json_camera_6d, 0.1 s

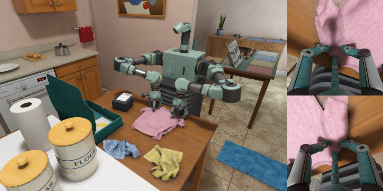R 80 87 1243, 1 87 50, 14 -49 86, 35, tips 0 -26 147, 22 13 146, -22 13 146. L 237 138 1150, 1 87 49, -93 20 -32, 35, tips 0 26 146, 22 -13 146, -22 -13 147. Base. Camera 710, -1 -87 -50
{"right": {"position": [0.080, 0.087, 1.243], "rotation": [-0.991, -0.059, 0.124, 0.137, -0.494, 0.859], "gripper": 0.035, "thumb": [0.000, -0.026, 0.147], "index": [0.022, 0.013, 0.146], "middle": [-0.022, 0.013, 0.146]}, "left": {"position": [0.237, 0.138, 1.150], "rotation": [0.377, 0.453, -0.808, -0.926, 0.198, -0.322], "gripper": 0.035, "thumb": [0.000, 0.026, 0.146], "index": [0.022, -0.013, 0.146], "middle": [-0.022, -0.013, 0.147]}, "base": [0.000, 0.000, 0.000]}

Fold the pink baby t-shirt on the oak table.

{"right": {"position": [0.080, 0.087, 1.243], "rotation": [-0.990, -0.059, 0.124, 0.137, -0.494, 0.859], "gripper": 0.027, "thumb": [0.000, -0.021, 0.147], "index": [0.018, 0.011, 0.146], "middle": [-0.019, 0.011, 0.146]}, "left": {"position": [0.237, 0.139, 1.151], "rotation": [0.377, 0.453, -0.808, -0.926, 0.199, -0.321], "gripper": 0.027, "thumb": [0.000, 0.022, 0.146], "index": [0.018, -0.011, 0.146], "middle": [-0.018, -0.011, 0.147]}, "base": [0.000, 0.000, 0.000]}
